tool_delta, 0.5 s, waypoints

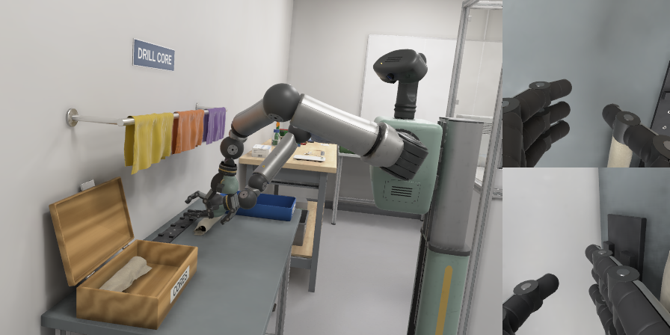R -204 482 1682, -93 31 21, 30 95 -6, 31, tips 0 -36 142, 23 8 155, 0 13 156, -23 9 156. L -78 418 1412, -13 99 3, -97 -13 21, 31, tips 0 25 145, 23 -23 147, 0 -23 146, -23 -23 146. Base. Camera 534, 1 17 98, 100 -7 0

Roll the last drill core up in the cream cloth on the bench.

R500499517502499499502t500500500i500500500m500502501r500500500 L500500500500500500501t500500500i500500500m500499500r500499500 B500500500
